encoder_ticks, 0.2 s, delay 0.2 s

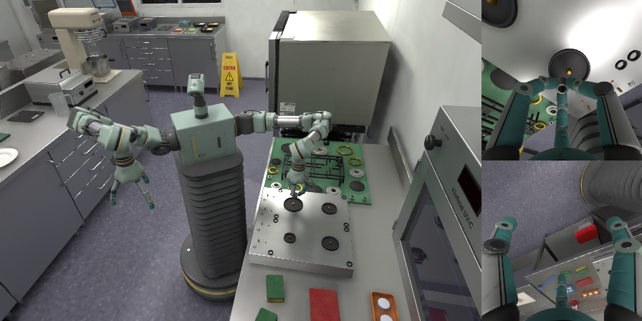R joints -22 134 38 96 -87 113 83, 416 -345 353, 0 0 -100, 0 100 0, 142, tips 0 -82 147, 71 41 147, -71 41 147. L joints 100 60 -94 117 -120 112 -28, 425 300 128, 0 -1 -100, 66 -75 0, 14, tips 0 16 145, 13 -7 145, -13 -7 145. Torso joints 394. Base. Camera 1297 -248 1080, -76 26 -60, 35 93 -5
1798,3570,2485,3144,1063,3338,2996,142,0,-82,147,71,41,147,-71,41,147,3188,2731,977,3381,688,3320,1730,14,0,16,145,13,-7,145,-13,-7,145,394,0,0,2048

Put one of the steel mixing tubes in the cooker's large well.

1798,3570,2485,3144,1063,3338,2996,142,0,-82,147,71,41,147,-71,41,147,3183,2737,974,3384,683,3315,1729,0,0,5,140,2,0,139,-1,-1,139,394,0,0,2048
